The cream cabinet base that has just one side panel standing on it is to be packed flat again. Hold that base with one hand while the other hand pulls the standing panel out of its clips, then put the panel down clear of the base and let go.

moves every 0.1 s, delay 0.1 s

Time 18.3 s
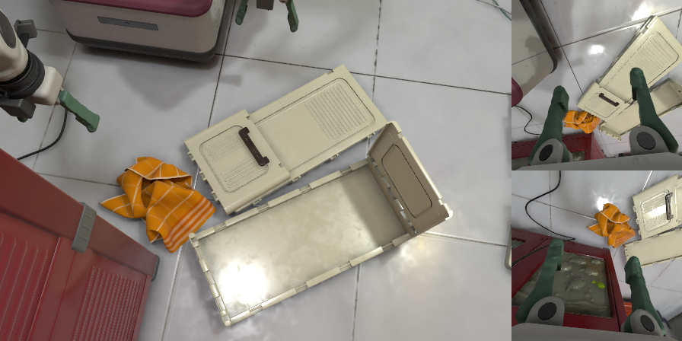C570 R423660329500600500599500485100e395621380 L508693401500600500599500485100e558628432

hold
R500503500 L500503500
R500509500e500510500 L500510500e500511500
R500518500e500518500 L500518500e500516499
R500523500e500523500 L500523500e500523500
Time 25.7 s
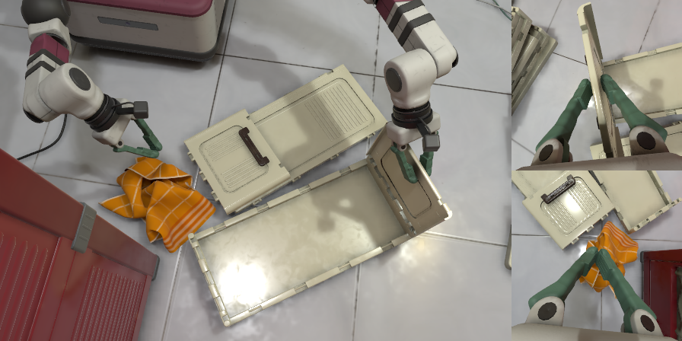C570 R451709334552583480465500406000e398679398 L583705320527577442410500457015e548657409

hold
hold
hold
L499498500499502503500
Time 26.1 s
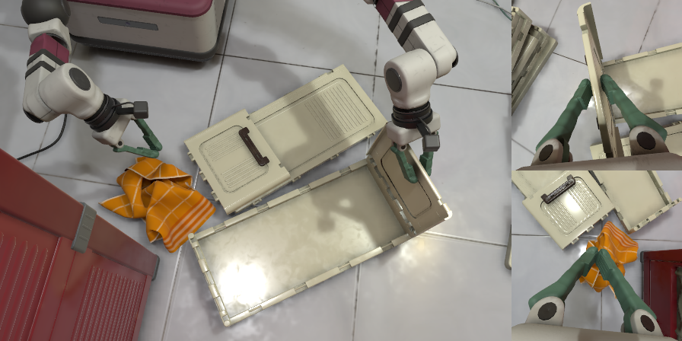C570 R451709334552583480465500406000e398679398 L583705320527577442410500457014e548657408

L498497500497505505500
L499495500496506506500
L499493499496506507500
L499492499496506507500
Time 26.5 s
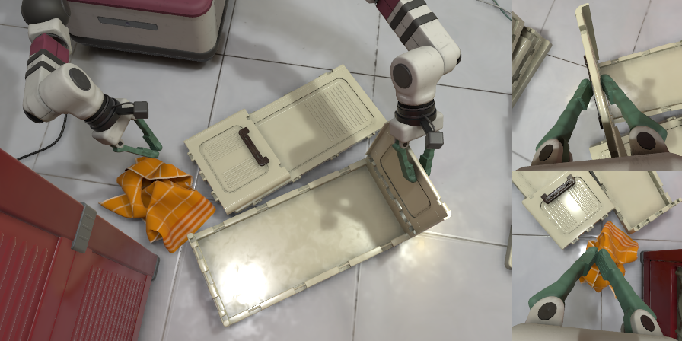C570 R451709334552583480465500406000e398679398 L582704320519577439407493463014e549658409

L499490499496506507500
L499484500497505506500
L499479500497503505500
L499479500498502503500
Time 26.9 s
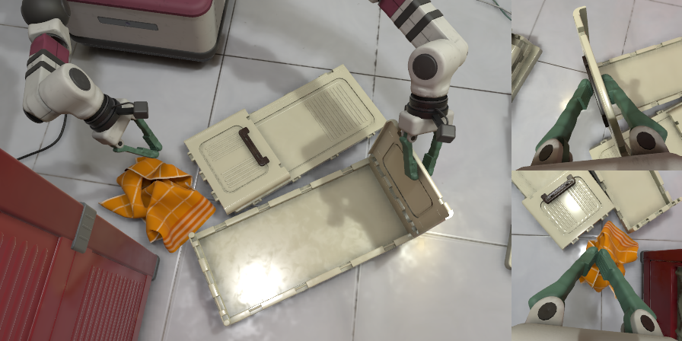C570 R451709334552583480465500407000e398679398 L582700320506575434406483472016e549656408

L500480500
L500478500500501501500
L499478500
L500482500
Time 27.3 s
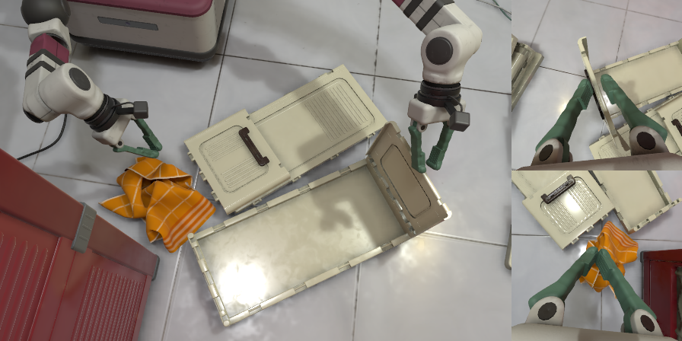C570 R451709334552583480465500406000e398679398 L582690320502574433406479474016e550651408

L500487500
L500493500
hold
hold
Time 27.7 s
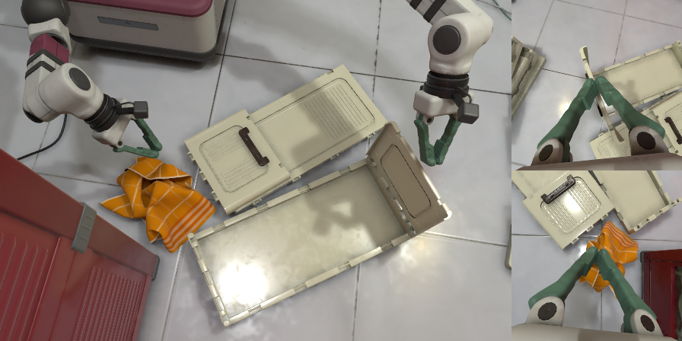C570 R451709334552583480465500406000e398679398 L581684320502574433406479474000e551648408

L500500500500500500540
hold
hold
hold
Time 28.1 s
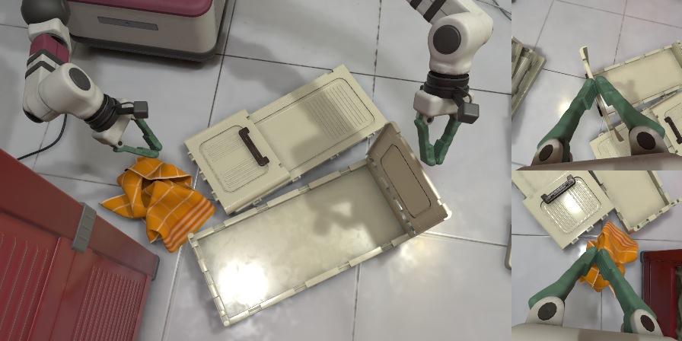C570 R451709334552583480465500406000e398679398 L581684320502574433406479474000e551648408

hold
hold
hold
hold
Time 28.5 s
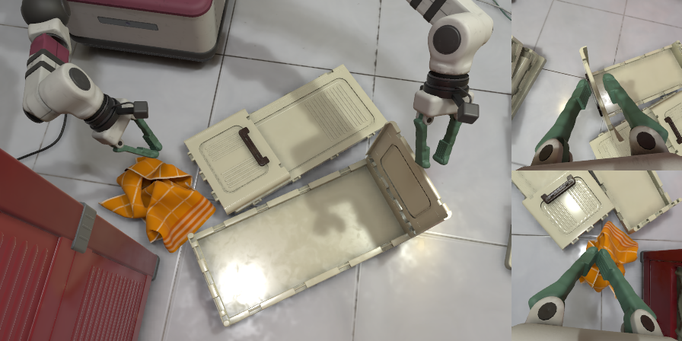C570 R451709334552583480465500406000e398679398 L581684320502574433406479474026e551648408

hold
hold
L500501500500499499500
L500511500502496495500
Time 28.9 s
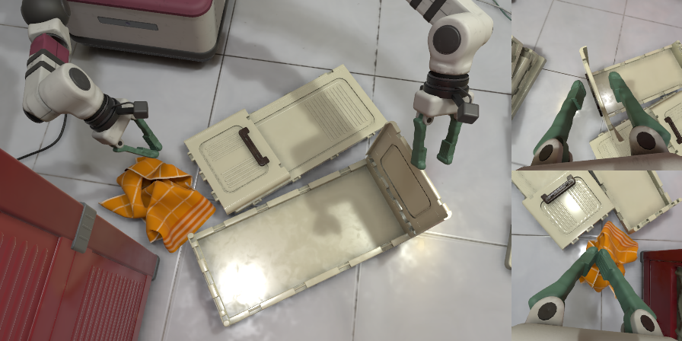C570 R451709334552583480465500406000e398679398 L581684320502574433406479474040e551648408

L501521501504492491500
L501526501505490489500
L501526501505490489496
L501526501504493493500
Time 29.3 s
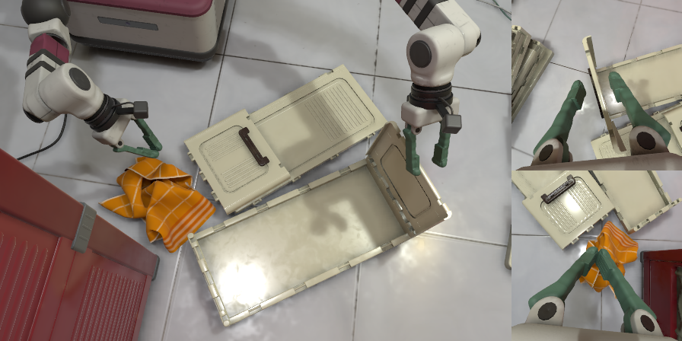C570 R451709334552583480465500406000e398679398 L582692320518576438407492464040e551651410

L501524501502497497493
L500519500
L500514501
L500508500
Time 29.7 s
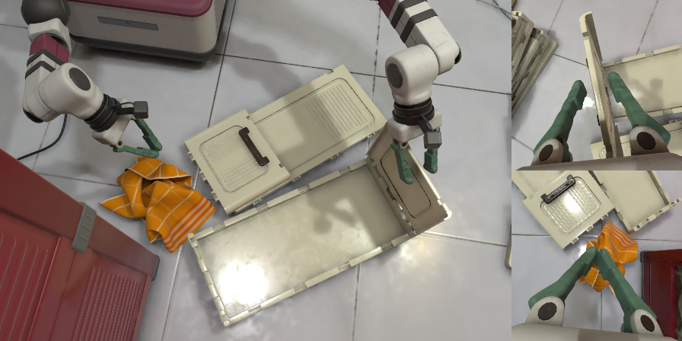C570 R451709334552583480465500407000e398679398 L582702320527577442409500458034e549656409

L500502500500500499500
hold
L500499500500500500467
L500500500
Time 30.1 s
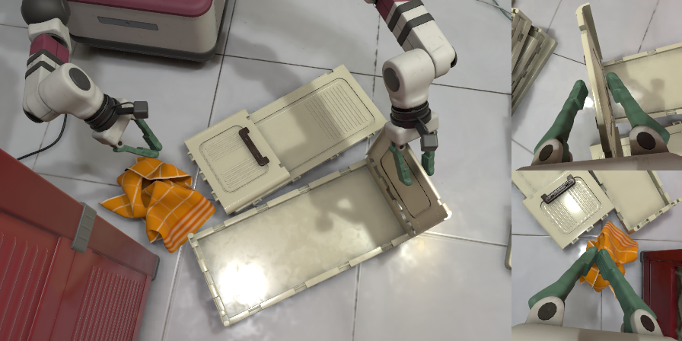C570 R451709334552583480465500406000e398679398 L582704320528576442409500458033e549658409

hold
hold
hold
hold
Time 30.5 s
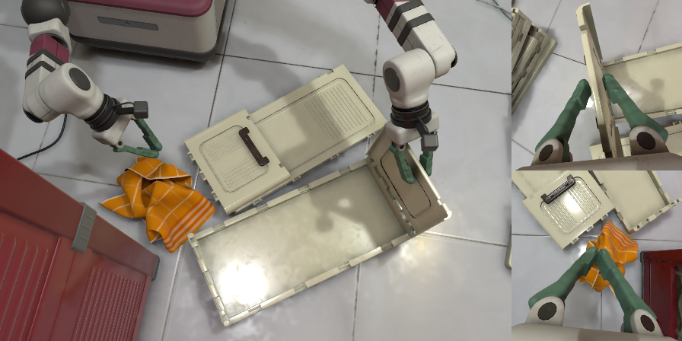C570 R451709334552583480465500406000e398679398 L582704320527577442409500458017e549658409

hold
hold
hold
hold
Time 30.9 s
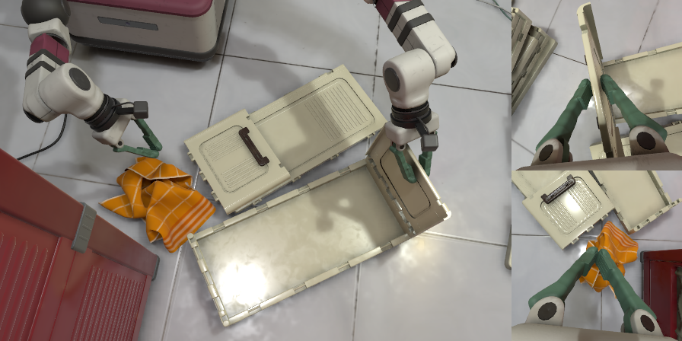C570 R451709334552583480465500406000e398679398 L582705320527577442409500458014e549658409

L499498500499502503500
L499496500498505506500
L499494499497506507500
L499493499496506506500
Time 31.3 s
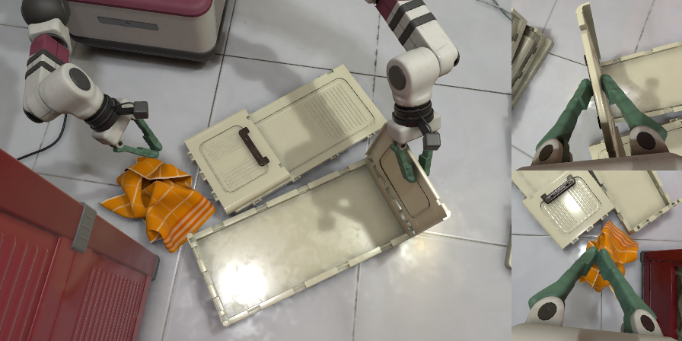C570 R451709334552583480465500406000e398679398 L582704320522577440408496461014e549657409

L499493500496506507500
L499491500496506507500
L499484499496505506500
L499478499497503505500
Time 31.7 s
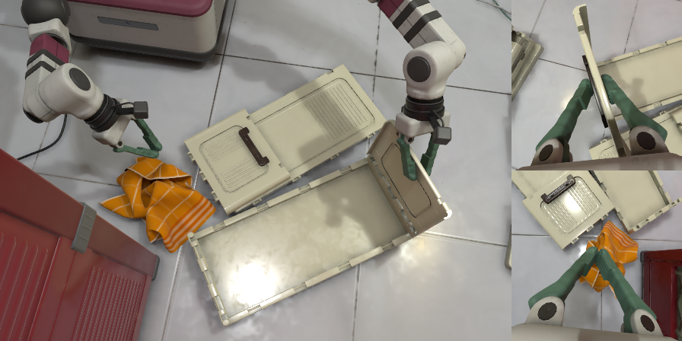C570 R451709334552583480465500407000e398679398 L581702320509576435406485470014e548657408

L498475500497502505500
L499475500
L500476500498500503500
L499477500
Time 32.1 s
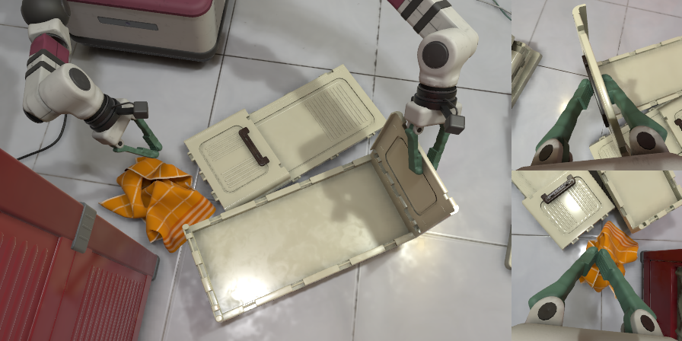C570 R451709334552583480465500406000e398679398 L581692320503574433405481474015e550653409

L499480500
L499485500499501502500
L499491500
L499496500498500503500
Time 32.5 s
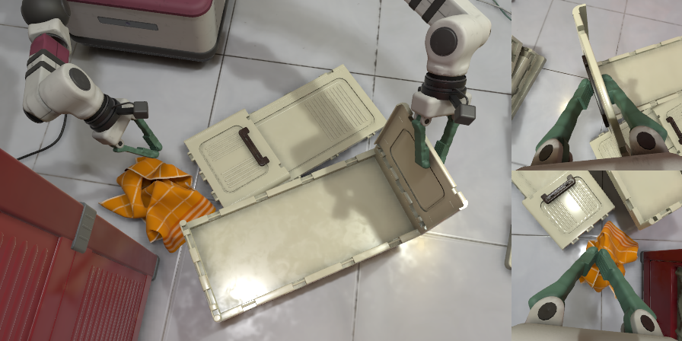C570 R451709334552583480465500406000e398679398 L581685320502574433405480475015e551648409

hold
hold
hold
L499498500499500503500
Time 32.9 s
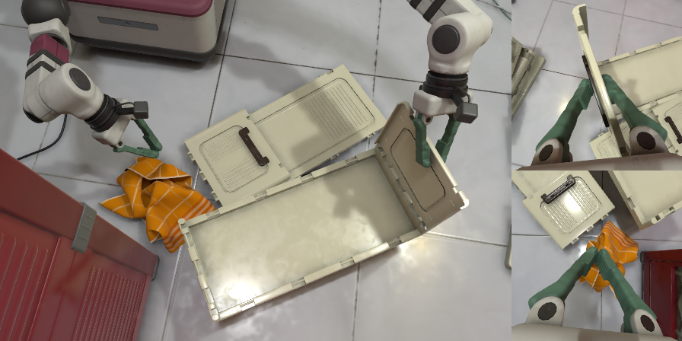C570 R451709334552583480465500406000e398679398 L581684320502574432405480475015e551648409

hold
L497497503500504502500
L494497507501509501500
L491496508501512501500
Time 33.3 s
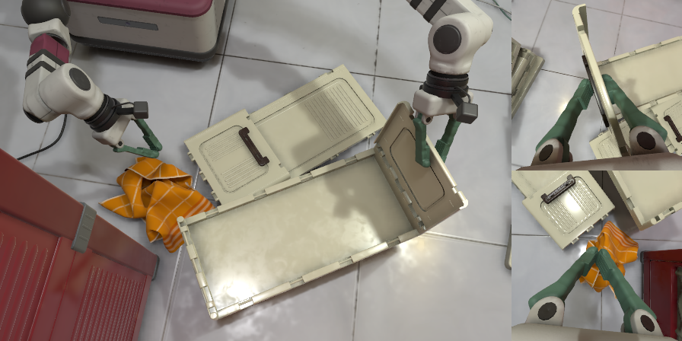C570 R451709334552583480465500407000e398679398 L581684320500574433405479477015e551648409

L489496507501513502500
L484496505500513502500
L478498502499513502500
L470499500500513502500
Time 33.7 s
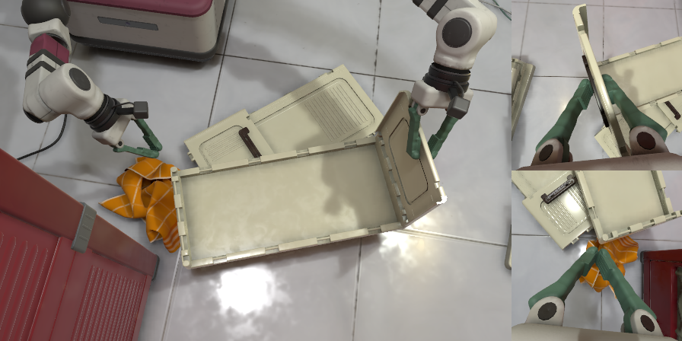C570 R451709334552583480465500406000e398679398 L575683323487576436402480496015e551648409

L461498498500512502500
L458498498499510502500
L457498499499509503500
L456498500500508504500
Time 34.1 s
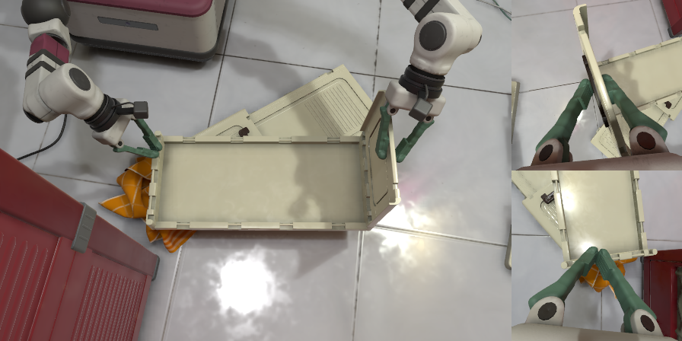C570 R451709334552583480465500407000e398679398 L560683322477576439403482514015e552649411

L456498501501506503500
L456498502500506503500
L457498503500506503500
L457499503501505503500
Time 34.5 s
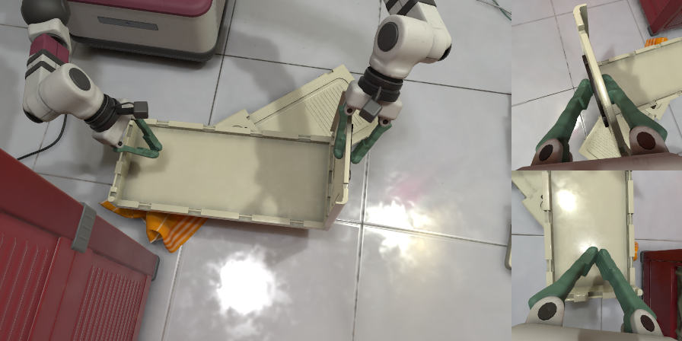C570 R451709334552583480465500407000e398679398 L541683322471576442405482524015e552651413

L457498503500504503500
L457498505500504503500
L457498506501504503500
L457498506501504504500
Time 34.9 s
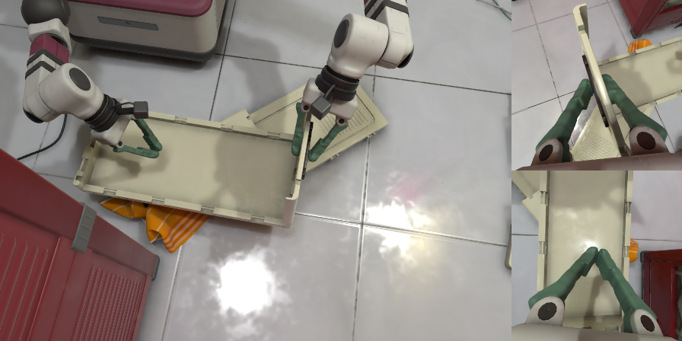C570 R451709334552583480465500407000e398679398 L522683324467576443406482530015e551654412

R500500500 L457498506500503504500
R500510500 L457500507500503503500
R500523500 L458503508501503503500
R500532500 L466510506501503503500
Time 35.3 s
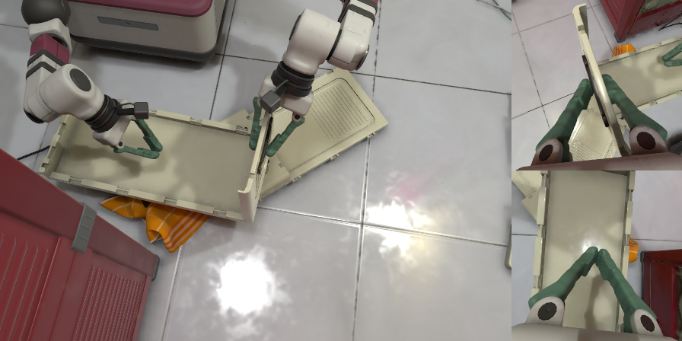C570 R451710334552583480465500406000e398679398 L503684326465576445408482534015e547660407

R500534500 L477517504
R499533501 L488517503500500501500
R499528500 L497512501500496497500
R500522499 L501506500500495496500
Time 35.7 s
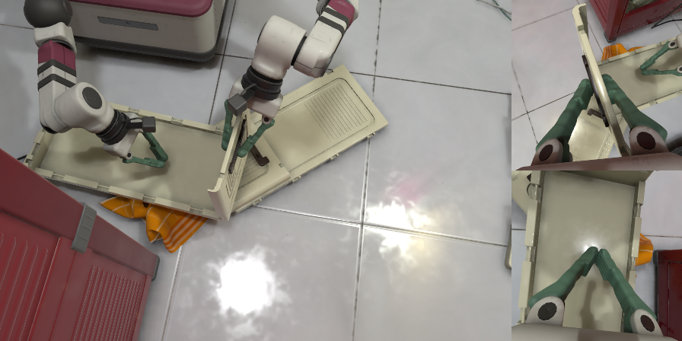C570 R451725334552583481465500406000e397681400 L492690328465576445408483536015e541669405

R500517500 L500502500499496497500
R500510500 L500500501500498499500
L501500500500499500500
hold
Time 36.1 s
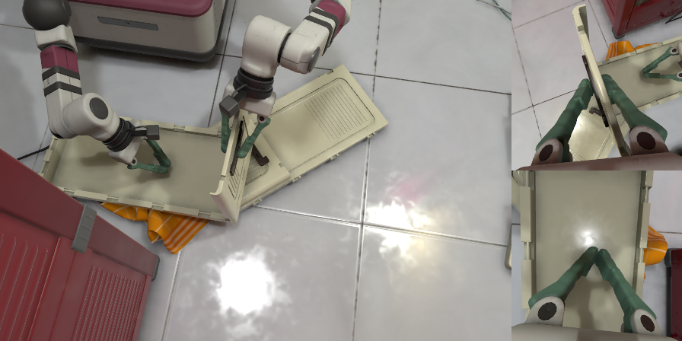C570 R451733334552583480465500406000e397681399 L492692328474578443405490530015e539671404

hold
hold
R500502500
R500505500
R500506500
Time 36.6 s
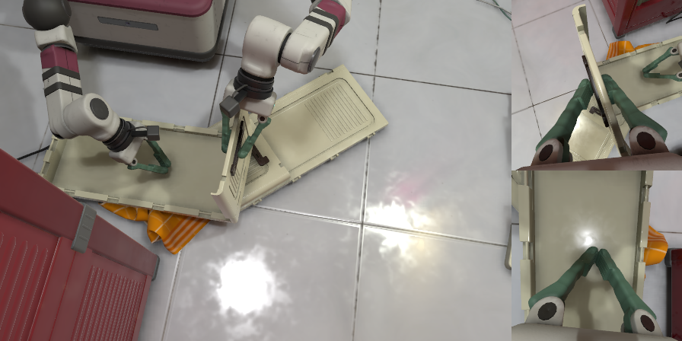C570 R451734334552583480465500406000e397681399 L492692328474578442405490530014e539671405

R500505500
R500505500
R500505500
R500505500
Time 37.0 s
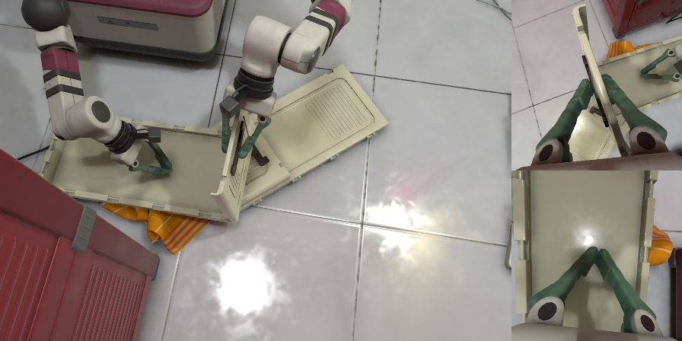C570 R451736334552583480465500407000e397680398 L492692328474578442405490530014e539671405

R499505500
R499505500
R500505500
R499506500
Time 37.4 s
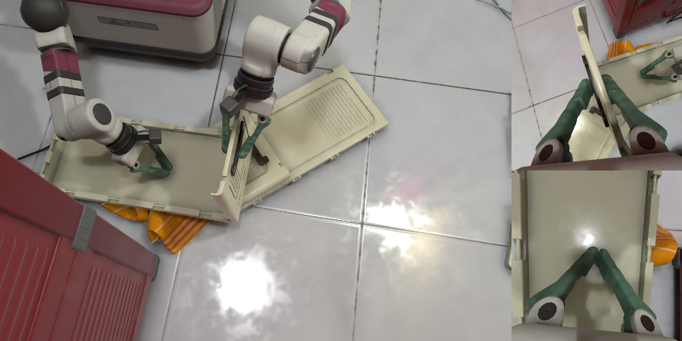C570 R451738334552583480465500406000e397679398 L492692328474578442405490529014e539671404

R499507501
hold
R498507502
hold
hold
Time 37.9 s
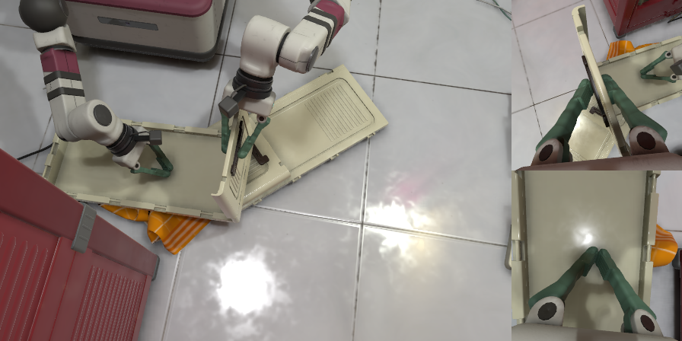C570 R452739334553583480465500406000e397678397 L492692328475578442405491529015e539672404

R498507502 L500497500
R498509502 L500495501
R498509502 L499493501
L499494500
R499510502 L499493500
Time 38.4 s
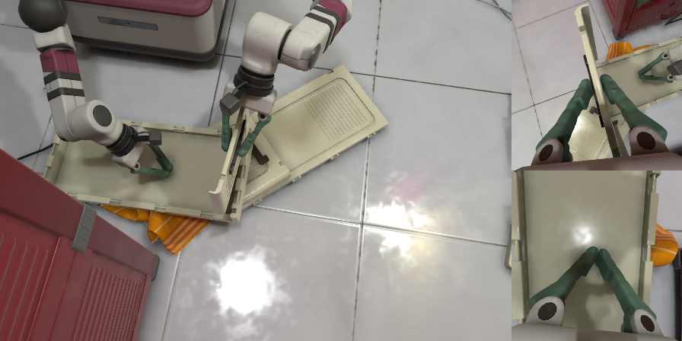C570 R452739334553582480465500406000e397678397 L492690328474577442405490529014e540670404

L499492500
L499491500
L499489500
L498488500
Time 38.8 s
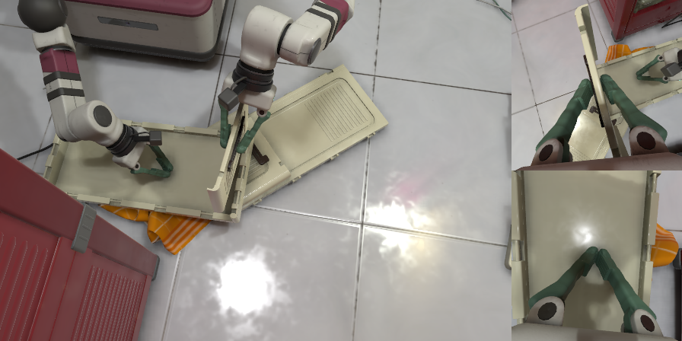C570 R452739334553583480465500406000e397677396 L492686328474577442405490529014e540668403

L498489500
L499490499
L500492500
L500496500
